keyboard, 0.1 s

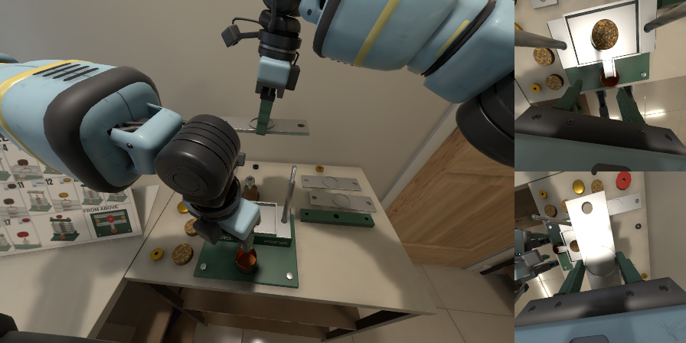R 11 169 350, -17 98 2, 9 0 100, 57. L -50 321 165, 4 100 8, 87 0 -49, 63. Base. Head 5 42. Camera 450, 0 67 74, 100 0 0

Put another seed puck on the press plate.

R> a4 r1 s17 x15 L> a19 f7 k1 e3
